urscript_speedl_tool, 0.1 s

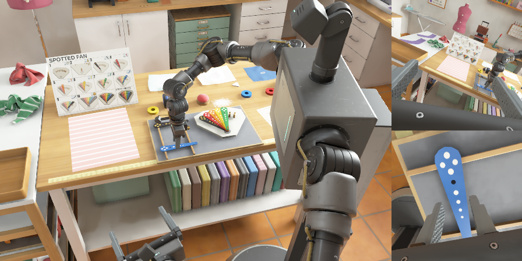R -78 1105 1196, -4 100 -1, -26 0 97, 38. L -121 677 459, -49 9 87, 86 -9 49, 110. Camera 1152, 1 65 76, 100 -1 0

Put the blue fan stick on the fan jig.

speedl(in_tool([0.004, 0.010, 0.041, 0.00, 0.00, 0.00]), a=5) # right
rq_move(167) # right
speedl(in_tool([0.000, 0.000, 0.000, 0.00, 0.00, 0.00]), a=5) # left
rq_move(0) # left
